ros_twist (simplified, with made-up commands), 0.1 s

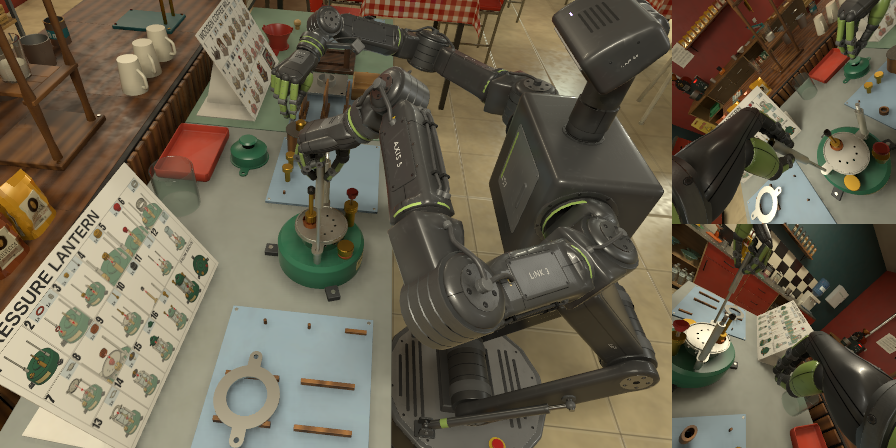R 565 -188 252, 15 35 -92, 36 85 38, 0, tips 15 42 123, 24 50 125, 6 50 125, -10 41 60, -21 40 55. L 468 77 305, 7 -4 -100, -96 26 -8, 7, tips 15 -33 123, 23 -54 125, 6 -56 125, -10 -43 56, -22 -42 51. Base. Camera 408 705 808, 3 -71 -71, -99 -9 5

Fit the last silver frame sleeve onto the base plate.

right_twist: {linear: {x: 0.000, y: 0.000, z: 0.000}, angular: {x: 0.00, y: 0.00, z: 0.00}}
right_gripper: {position: 0.000}
right_thumb: {thumb_x: 0.000, thumb_y: 0.000, thumb_z: 0.000}
right_index: {index_x: 0.000, index_y: 0.000, index_z: 0.000}
right_middle: {middle_x: 0.000, middle_y: 0.000, middle_z: 0.000}
right_ring: {ring_x: 0.000, ring_y: 0.000, ring_z: 0.000}
right_little: {little_x: 0.000, little_y: 0.000, little_z: 0.000}
left_twist: {linear: {x: -0.008, y: 0.003, z: -0.120}, angular: {x: 0.00, y: 0.00, z: 0.00}}
left_gripper: {position: 0.000}
left_thumb: {thumb_x: 0.000, thumb_y: 0.000, thumb_z: 0.000}
left_index: {index_x: 0.000, index_y: 0.000, index_z: 0.000}
left_middle: {middle_x: 0.000, middle_y: 0.000, middle_z: 0.000}
left_ring: {ring_x: 0.000, ring_y: 0.000, ring_z: 0.000}
left_little: {little_x: 0.000, little_y: 0.000, little_z: 0.000}
cmd_vel: {linear: {x: 0.000, y: 0.000}, angular: {z: 0.00}}
